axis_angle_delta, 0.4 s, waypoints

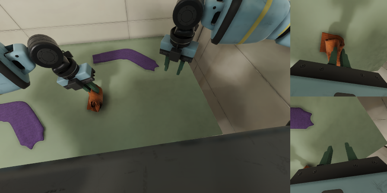R 511 -166 937, 0 -1 -100, -55 -84 0, 40. L 498 161 873, 1 -27 -96, 2 -96 27, 11. Base. Head -8 58. Camera 187 -10 1281, 52 -7 -85, -14 -99 0

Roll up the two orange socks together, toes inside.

right position: 0.0 0.0 0.0
left position: -0.3 3.3 -0.4; rotation: -0.99 -0.03 0.16 14.2; gripper: 0.6
base: 0.0 0.0 0.0
head: 0.1 -0.1
